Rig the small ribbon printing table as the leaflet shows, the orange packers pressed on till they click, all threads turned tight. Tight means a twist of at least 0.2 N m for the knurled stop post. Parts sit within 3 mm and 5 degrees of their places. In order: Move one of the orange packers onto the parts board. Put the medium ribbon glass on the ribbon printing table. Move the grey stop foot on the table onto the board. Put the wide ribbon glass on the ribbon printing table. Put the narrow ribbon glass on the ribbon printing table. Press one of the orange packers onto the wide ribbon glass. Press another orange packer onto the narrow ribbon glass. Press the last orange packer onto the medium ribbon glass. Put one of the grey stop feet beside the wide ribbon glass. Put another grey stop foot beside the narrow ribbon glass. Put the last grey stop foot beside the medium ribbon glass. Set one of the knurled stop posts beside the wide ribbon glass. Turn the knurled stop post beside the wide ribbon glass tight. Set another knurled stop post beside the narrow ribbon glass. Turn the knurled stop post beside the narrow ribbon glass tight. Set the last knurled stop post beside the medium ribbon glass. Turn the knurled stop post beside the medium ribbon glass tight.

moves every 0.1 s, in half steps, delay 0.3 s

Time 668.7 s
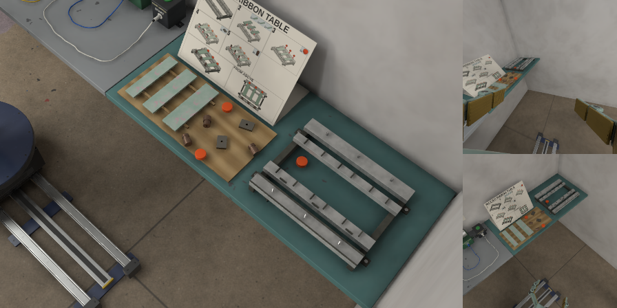C559 R330754427583552478461525411176e254604498

hold
B503500500
B512500500
B525500500
B538500500
B548500499
B554500499
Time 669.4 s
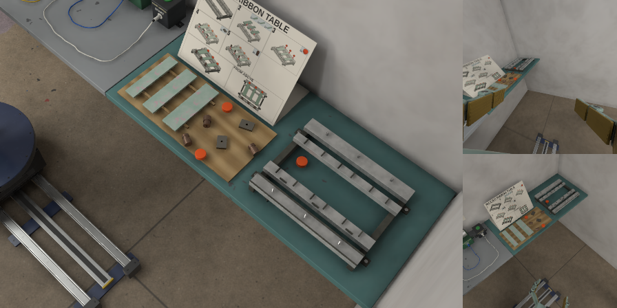C559 R332754425583552478461525411176e255604496

B559500499
B561500500
B559500499
B555500499
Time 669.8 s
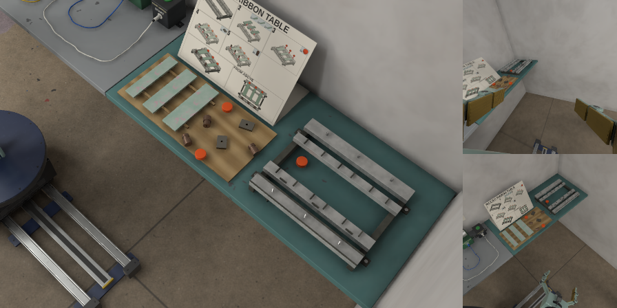C559 R348754410583552478461525412176e269604484

B549500499
B540500500
B529500500
B517500500
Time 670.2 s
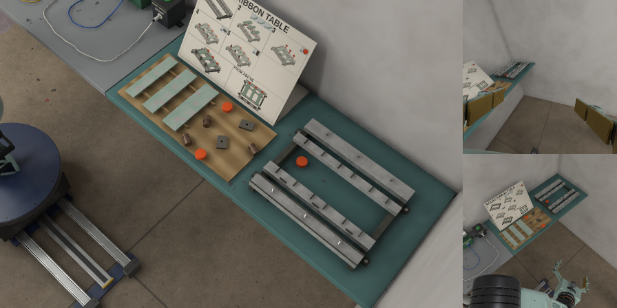C559 R366754394583552478461525412176e288604467

hold
hold
hold
hold
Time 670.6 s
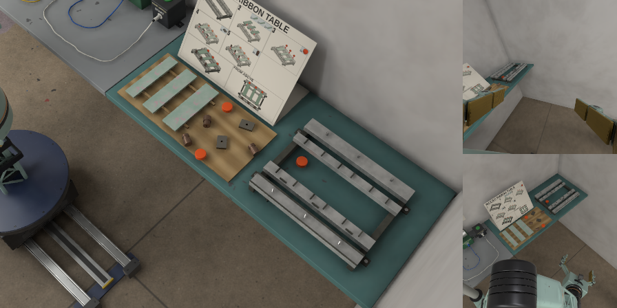C559 R375754386582552478461525412176e298604458

hold
hold
R529502487500494500460
R563506472498486500460
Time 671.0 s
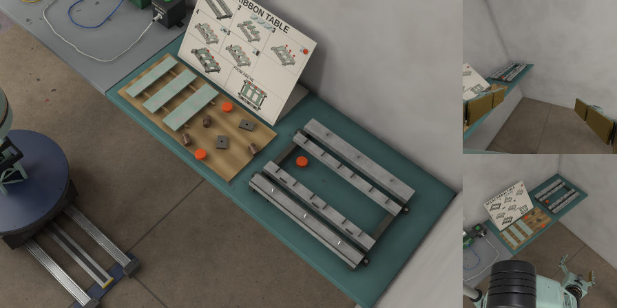C559 R374754386583552478460525412176e298604458

R593514457498480502460
R607514454496476502500
R617514457494476499460
R620518464494478499460
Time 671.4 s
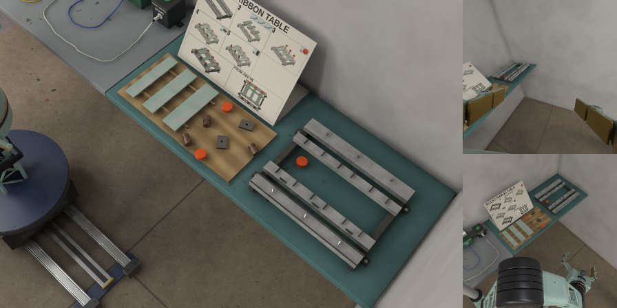C559 R383755383584552483466524409172e301606454

R621520472494480497460
R623520480494480497460
R624522486494480497460
R625522492494482497460
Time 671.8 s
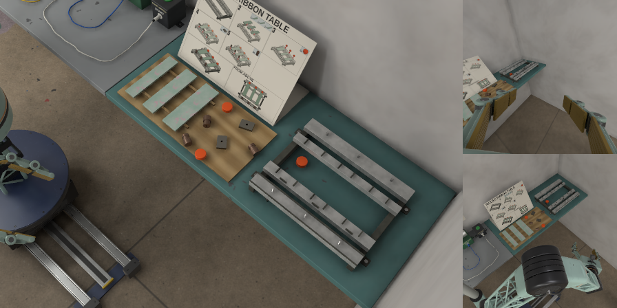C559 R408758374584554498484522404120e314613439

R627526500494482497464
R626526506494482497500
R623528512494482497500
R623528516494484497500
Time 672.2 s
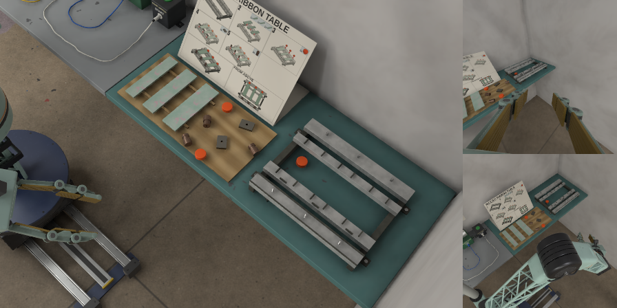C559 R435763372583555511500519402062e330622428

R622530524494484497500
R620530530494484499500
R617530534494484497500
R617530540494484497500
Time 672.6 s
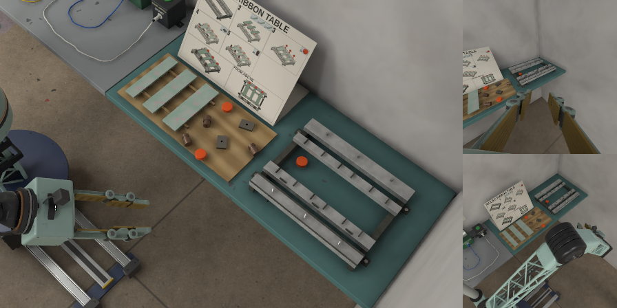C559 R461769375580556522515516402048e348633422

R616532546494486497500
R614532551494486497500
R611532555494486497500
R609534557494486497500
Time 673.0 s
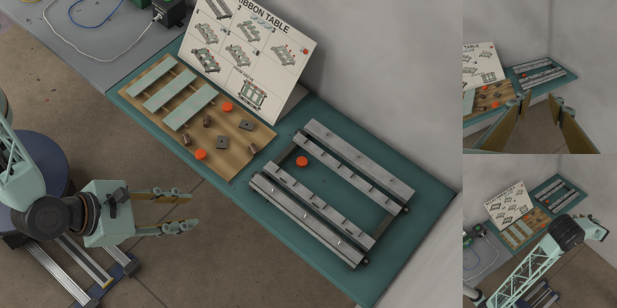C559 R486776382576557531529513405048e365643420

R606534563494486497500
R604536566494486497500
R601534572494488495500
R599536576494488495500
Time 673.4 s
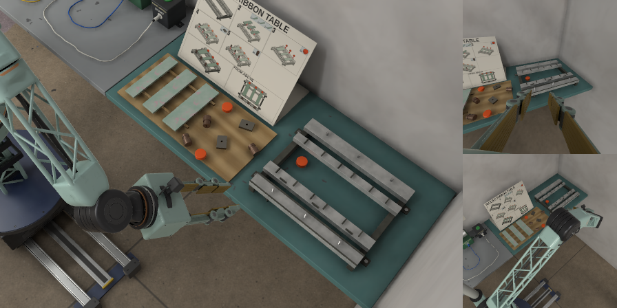C559 R510783395571559538540510409048e382654422

R595534578496488498500
R593536581496488498500
R590536585494488495500
R586538589494488495500
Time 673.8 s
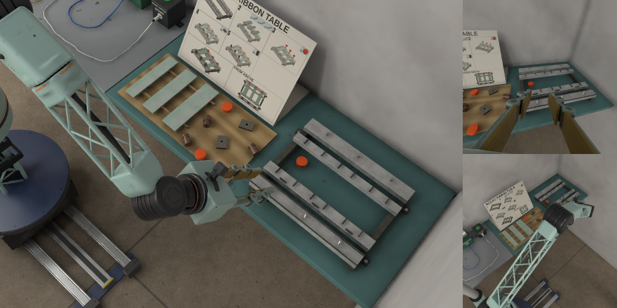C559 R531791410566561544551507414048e398666428

R582538590494488495500
R579542592494488495500
R573546594496490496500
R566548587496490496500
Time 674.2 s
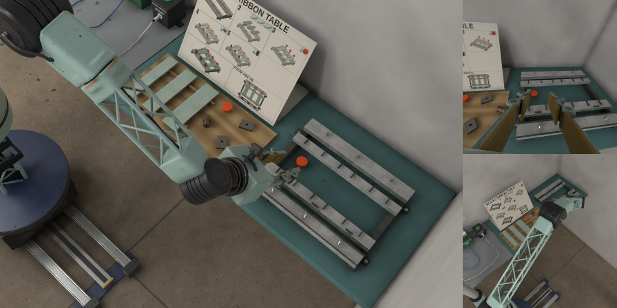C559 R550799428561562549560504420048e413678435

R544550563496494496500
R521548532498498496500
R505530509
R502512500
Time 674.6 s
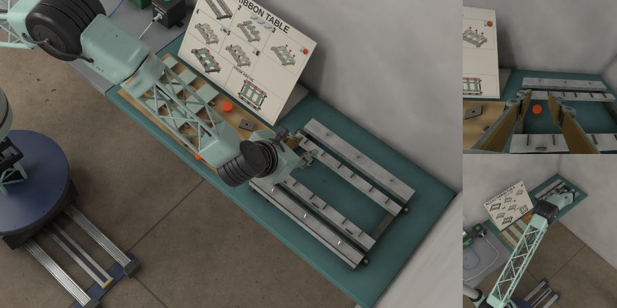C559 R565809447556564553568501426048e425690444

hold
hold
R499518494
R497534488
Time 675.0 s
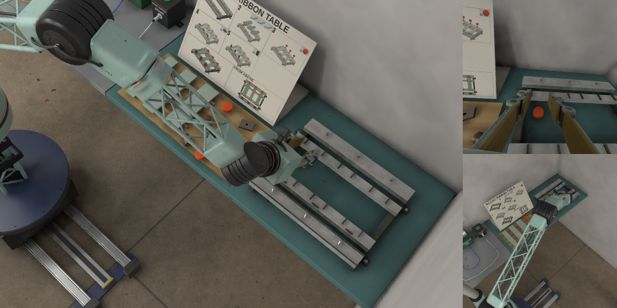C559 R566814450557563553568500426048e428695446

R497544490
R498542496
R500540498
R500534498
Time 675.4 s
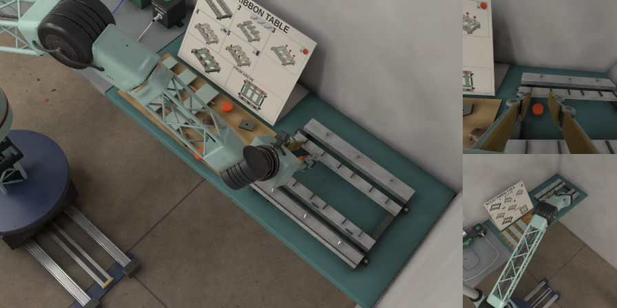C559 R566819448557563552568500426048e429697445

R498520500
hold
R500500500
hold
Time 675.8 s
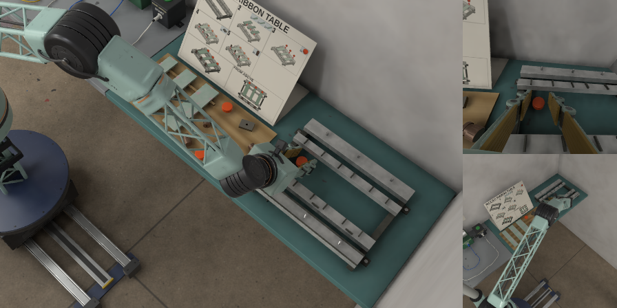C559 R566826448557563553568500426048e431703444

R500500500500500502472
hold
hold
hold
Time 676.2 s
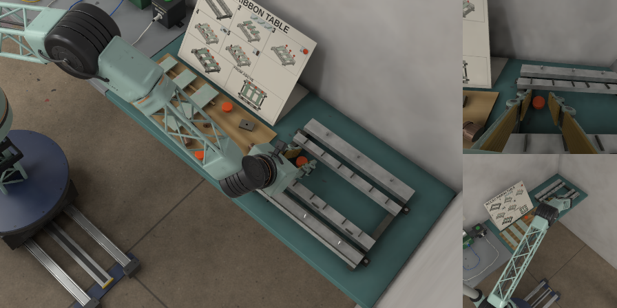C559 R566827448558563552567500426048e431704444

hold
hold
hold
hold
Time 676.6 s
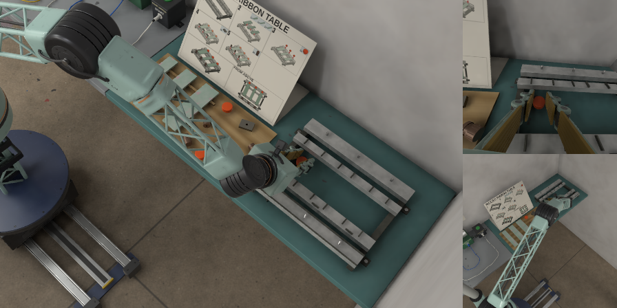C559 R566827448557563552567500426033e431704444

R500472500
R498442500
R478420500498502500500
R456422502498504502500
R421440502500506502500
R396466500502504502500
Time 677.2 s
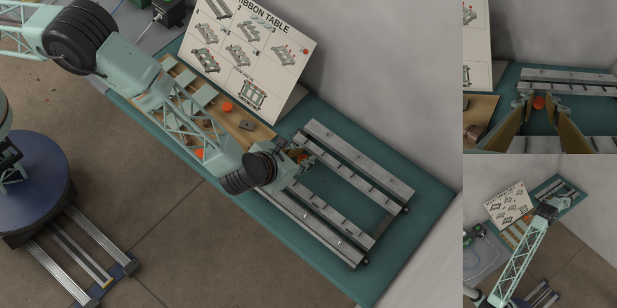C559 R566821448558563552567500426032e429700444

R381488500502504502500
R375498504502504504500
R375502504501504506500
R381504502501502506500
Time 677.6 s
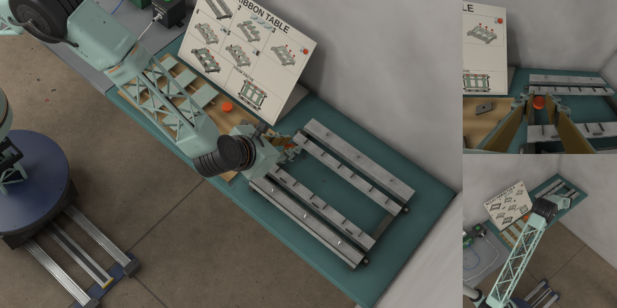C559 R550808448562562548562498422032e419677446

R391514503501502506500
R405524503501502506500
R431544503
R460560502502500504500
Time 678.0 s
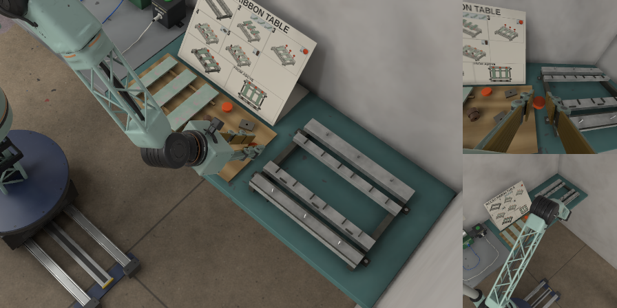C559 R524808448565562544557498418032e406662445

R484566500
R494556499
R498534500
hold
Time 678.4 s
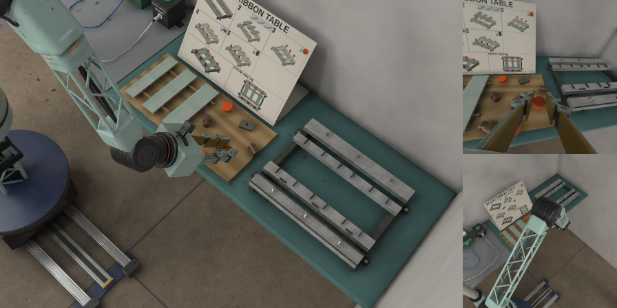C559 R508816448565563542555499416032e403660442

R500500500
hold
hold
hold
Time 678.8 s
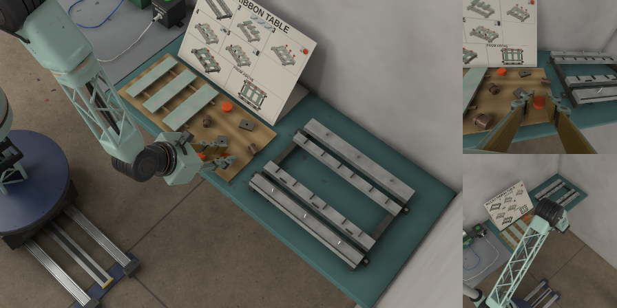C559 R508824448565563543555500417032e406666440

R500504502
R500508502
R500510500500502500500
R500508500
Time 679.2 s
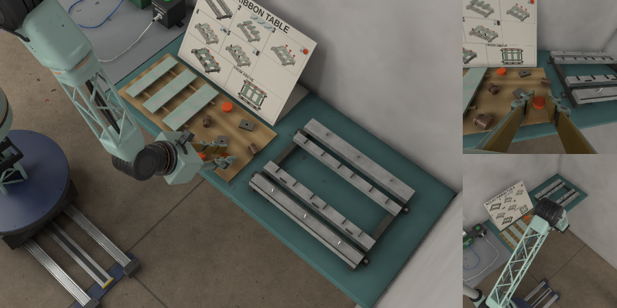C559 R508824448565563543555500417032e406665440

R500508500
hold
hold
hold
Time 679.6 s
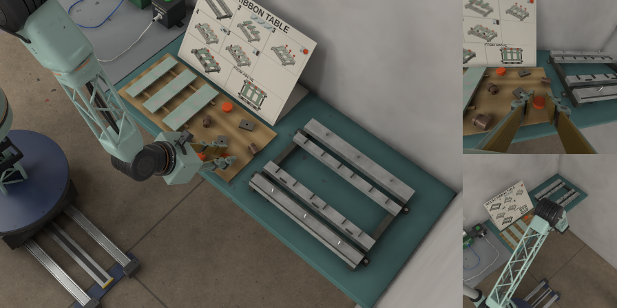C559 R508825448566563542554500416032e407666440

R500500500
R502500500500498502500
hold
hold
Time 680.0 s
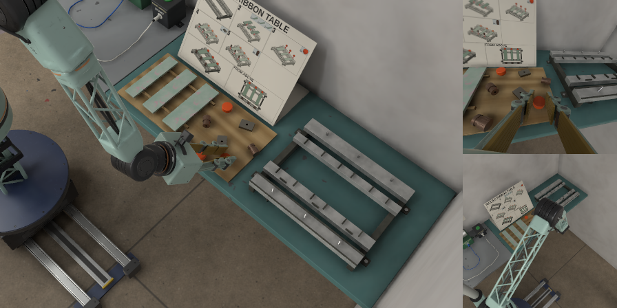C559 R508825448566563542554500416032e407666440

hold
R500500500500500500517
hold
hold
